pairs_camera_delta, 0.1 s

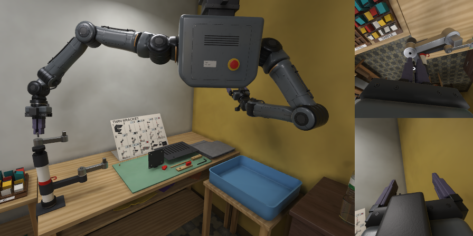R 389 -205 1209, -9 -62 78, 100 -6 7, 94. L -670 67 872, 1 100 -1, 99 -1 11, 12. Base. Camera 1394, 2 -97 -26

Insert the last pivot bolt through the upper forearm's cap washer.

R: position x=+0 y=+0 z=+0 rotation rx=+0.0 ry=+0.0 rz=+0.0 | L: position x=-13 y=+2 z=+0 rotation rx=+0.0 ry=-0.4 rz=+0.4 grip=-12 | base forward=+0 left=+0 turn_left=+0.0
